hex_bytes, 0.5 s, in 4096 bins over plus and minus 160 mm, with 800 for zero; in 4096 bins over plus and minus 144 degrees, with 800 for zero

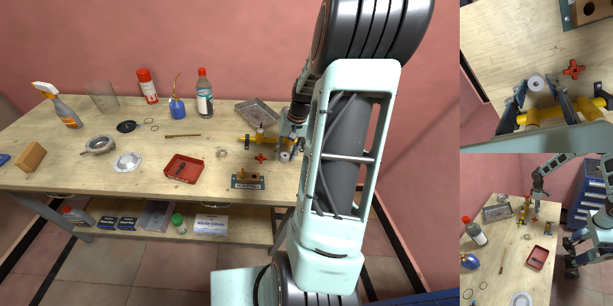R 223 556 511, 0 100 -1, -100 0 8, 49. Camera 589, 0 73 68, 100 0 0

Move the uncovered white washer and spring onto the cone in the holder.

7F9807692800800800A4C
